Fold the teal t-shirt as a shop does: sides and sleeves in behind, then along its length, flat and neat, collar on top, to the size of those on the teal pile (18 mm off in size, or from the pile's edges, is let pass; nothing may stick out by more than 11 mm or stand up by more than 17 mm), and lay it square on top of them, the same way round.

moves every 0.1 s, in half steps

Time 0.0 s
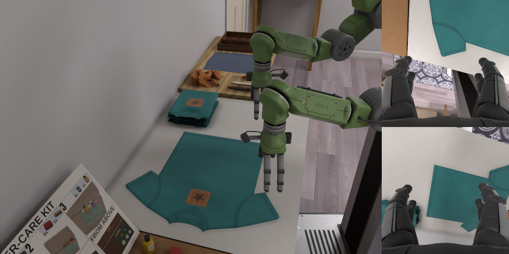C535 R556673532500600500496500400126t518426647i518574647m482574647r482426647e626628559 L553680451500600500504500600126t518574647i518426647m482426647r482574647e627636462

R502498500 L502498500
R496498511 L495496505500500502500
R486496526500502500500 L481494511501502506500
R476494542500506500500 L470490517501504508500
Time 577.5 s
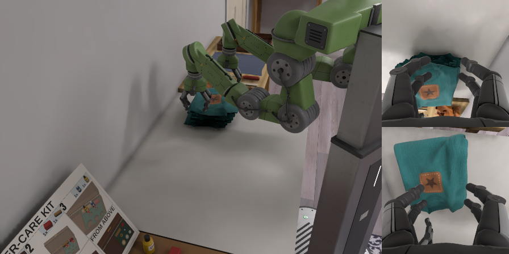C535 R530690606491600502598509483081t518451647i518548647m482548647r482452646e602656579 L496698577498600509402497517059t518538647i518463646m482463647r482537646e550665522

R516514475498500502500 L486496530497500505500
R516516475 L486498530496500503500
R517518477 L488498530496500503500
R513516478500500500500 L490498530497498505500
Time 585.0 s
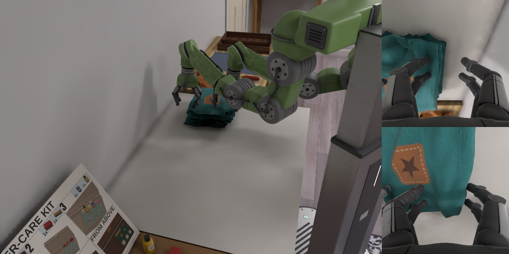C535 R530707592481598503597519484081t518451647i518548647m482549647r482452646e611674570 L485706598490599502402490517060t518538647i518462646m482461647r482538647e540664540

R510486500 L504484499i500499500
R511486504 L502484500
R511484508 L502482500
R514484512500500498500 L502482498
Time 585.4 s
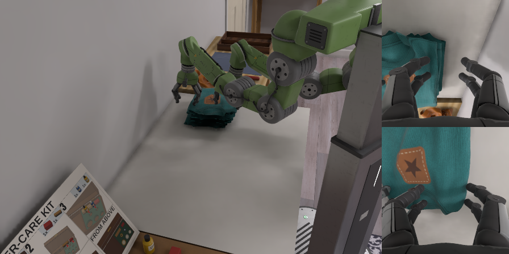C535 R531704593479598504596521484081t518451647i518548647m482549647r482452646e613674570 L485702598490599502402490517060t518538647i518462646m482461647r482538646e540662541

R515484516 L504484497
R515484518500500498500 L505482495
R515482518 L507482493
R515484518500500498500 L509484493
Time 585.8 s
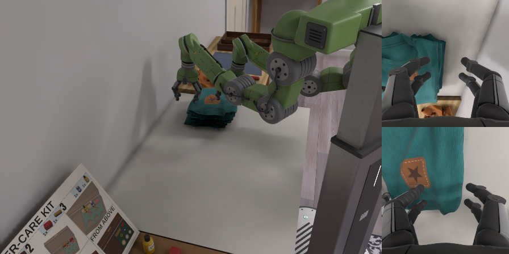C535 R534701597480598503597520484081t518451647i518548647m482549647r482452646e613671572 L486699597490599502402490517060t518538647i518462646m482461647r482538646e540660540

R513486516500500498500 L509486491
R510488515 L509490491
R508490511 L505492495
R505494505 L504494497
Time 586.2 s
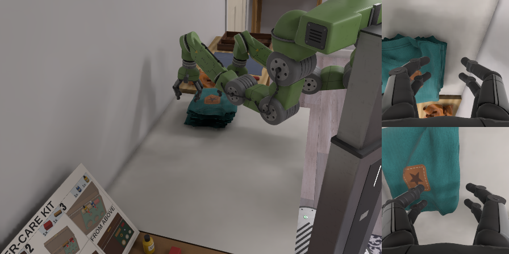C535 R536699600481598503597519484081t518451647i518548647m482549647r482452646e613670573 L487697596490599502402490517060t518538647i518462646m482461647r482538647e541660539

hold
hold
L504502499500500498500t500498500i500502500m500502500r500498500
L506504501499500494500t500492500i500508500m500508500r500492500
